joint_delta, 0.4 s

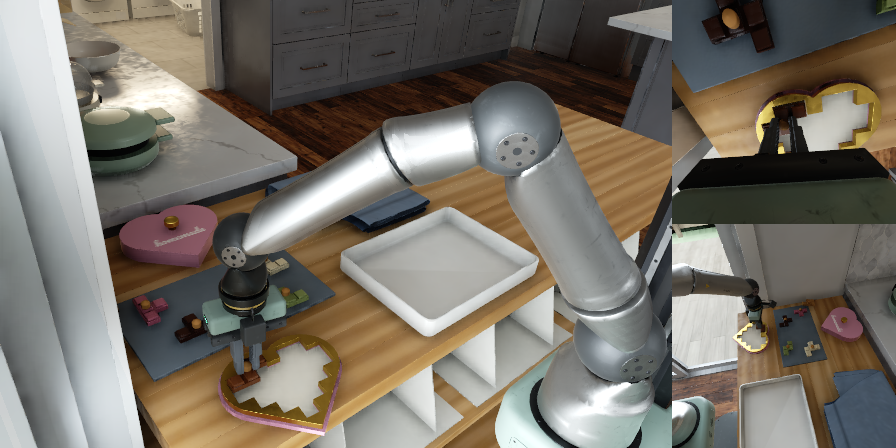R joints 36 31 -11 99 8 51 53, 420 -364 39, 0 1 -100, -97 23 0, 14. Torso joints 464. Base. Camera 741 166 695, -57 -62 -54, -76 64 6

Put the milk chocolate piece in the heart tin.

R501506500501502494499486 B500500500
